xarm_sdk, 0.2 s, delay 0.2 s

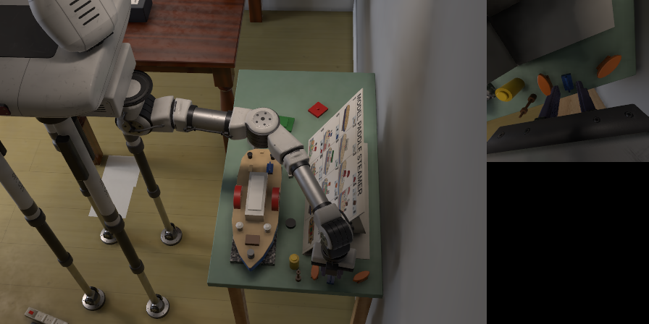R 805 -324 42, 0 0 -100, 99 -13 0, 32. Base. Camera 736 -1012 1528, -12 57 -81, 99 10 -7
arm.set_servo_cartesian([804.9, -324.5, 42.3, 179.9, 0.0, 82.6])
arm.set_gripper_position(244)
base.move(0.0, 0.0, 0.0)

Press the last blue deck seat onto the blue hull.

arm.set_servo_cartesian([805.6, -324.0, 16.3, 179.9, 0.0, 82.6])
base.move(0.1, -0.1, 0.0)
